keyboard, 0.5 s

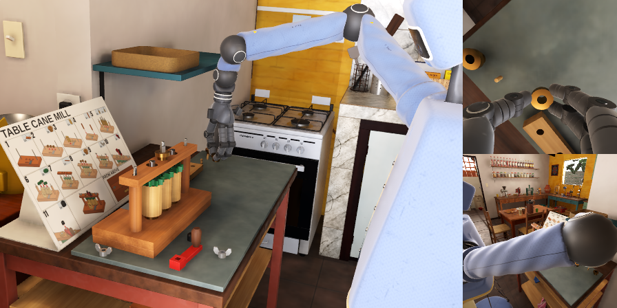R -18 508 1525, -5 100 -2, 56 1 -83, 24, tips 0 -23 175, 15 23 177, -15 23 177. Base. Camera 573, 2 32 95, 100 -6 0

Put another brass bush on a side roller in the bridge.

> a19 r70 s101 e1 j3 x15
